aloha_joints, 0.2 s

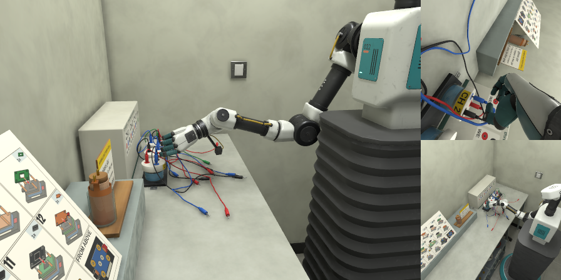R joints 19 4 87 34 -39 -106, 654 -223 125, 86 -32 -39, 34 94 0, 10, tips 17 29 106, 18 64 107, 6 43 74, -10 40 66, -22 39 60. Torso joints 452. Base. Camera 602 787 512, -11 -94 -33, -99 12 0
[0.337, 0.065, 1.511, 0.588, -0.684, -1.855, 0.10, 0.017, 0.029, 0.106, 0.018, 0.064, 0.107, 0.006, 0.043, 0.074, -0.010, 0.040, 0.066, -0.022, 0.039, 0.060, 0.452, 0.000, 0.000, 0.000]

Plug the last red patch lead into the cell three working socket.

[0.345, 0.068, 1.483, 0.607, -0.669, -1.874, 0.10, 0.017, 0.029, 0.106, 0.018, 0.064, 0.107, 0.005, 0.043, 0.074, -0.010, 0.039, 0.066, -0.022, 0.039, 0.060, 0.452, 0.000, 0.000, 0.000]
